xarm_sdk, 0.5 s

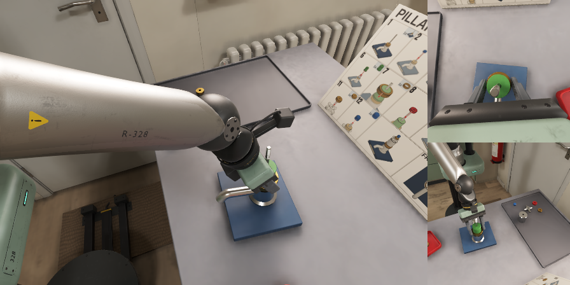R 674 -57 97, 44 3 -90, 7 -100 0, 54. Base. Camera 527 -292 530, 13 63 -76, 95 -31 -9
arm.set_servo_cartesian([674.2, -57.4, 97.5, -180.0, -26.2, 4.0])
arm.set_gripper_position(419)
base.move(0.0, 0.0, 0.0)

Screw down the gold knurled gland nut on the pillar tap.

arm.set_servo_cartesian([673.9, -57.6, 96.1, -180.2, -25.9, -53.2])
arm.set_gripper_position(341)
base.move(0.0, 0.1, 0.0)
